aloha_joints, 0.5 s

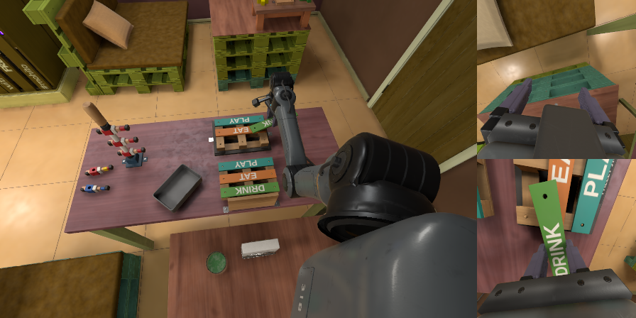R joints 7 16 64 86 3 -103 68, 243 -695 89, 0 -1 -100, 70 -71 1, 37. L joints 32 0 0 68 3 -100 -2, 609 250 111, 0 0 -100, 0 -100 0, 94. Torso joints 472. Base. Head -71 60. Camera 182 -62 828, 16 -47 -87, -94 -33 0
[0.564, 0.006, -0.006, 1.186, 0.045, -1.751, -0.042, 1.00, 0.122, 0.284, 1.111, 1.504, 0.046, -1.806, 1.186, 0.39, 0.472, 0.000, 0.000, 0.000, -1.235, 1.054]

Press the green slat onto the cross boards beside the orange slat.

[0.564, 0.006, -0.006, 1.187, 0.045, -1.751, -0.043, 1.00, 0.099, 0.241, 0.989, 1.570, 0.204, -1.823, 1.448, 0.14, 0.472, 0.000, 0.000, 0.000, -1.235, 1.055]
